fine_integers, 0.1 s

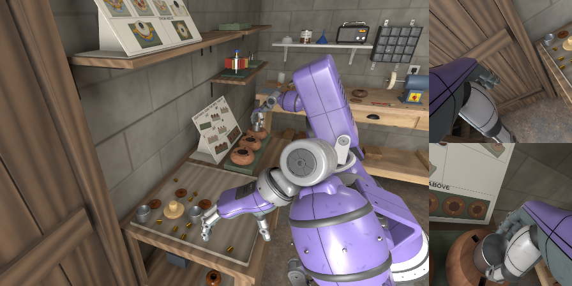R 377 -713 965, 1 2 -100, 68 -73 -1, 51, tips 15 14 124, 24 81 125, 6 80 125, -10 43 56. L 370 350 1202, 0 0 -100, -100 0 0, 96, tips 15 12 123, 21 -106 124, 4 -106 125, -13 -107 122. Base. Camera 336 680 1592, 20 -85 -49, -98 -22 -2
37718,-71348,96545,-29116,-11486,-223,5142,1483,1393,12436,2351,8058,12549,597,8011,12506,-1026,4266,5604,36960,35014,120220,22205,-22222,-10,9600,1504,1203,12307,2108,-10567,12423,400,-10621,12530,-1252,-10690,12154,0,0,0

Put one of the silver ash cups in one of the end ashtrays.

37733,-71355,96570,-29113,-11487,-226,3667,1783,3793,12036,2240,6861,12424,589,6787,12221,-1022,4221,5622,36957,35018,120219,22205,-22222,-10,9600,1504,1203,12307,2108,-10567,12423,400,-10621,12530,-1252,-10691,12154,5,-4,0
